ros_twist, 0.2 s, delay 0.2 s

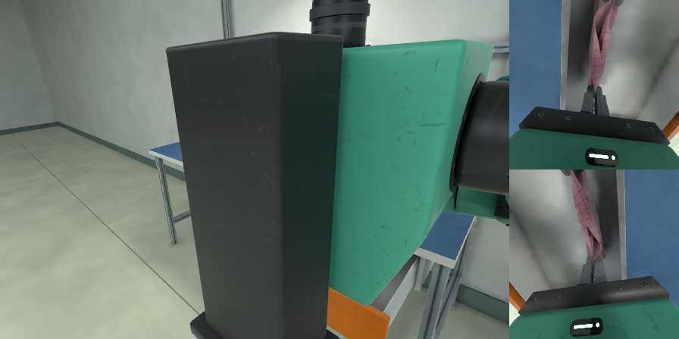R 441 117 771, -1 0 -100, 100 -1 -1, 3. L 440 255 771, -1 0 -100, -100 0 1, 4. Base. Camera -323 -200 1332, 67 66 -36, 69 -72 -5

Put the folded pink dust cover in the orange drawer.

right_twist: {linear: {x: -0.041, y: -0.002, z: -0.048}, angular: {x: 0.00, y: -0.02, z: 0.00}}
right_gripper: {position: 0.006}
left_twist: {linear: {x: -0.041, y: 0.000, z: -0.047}, angular: {x: 0.00, y: 0.01, z: -0.01}}
left_gripper: {position: 0.000}
cmd_vel: {linear: {x: 0.000, y: 0.000}, angular: {z: 0.00}}
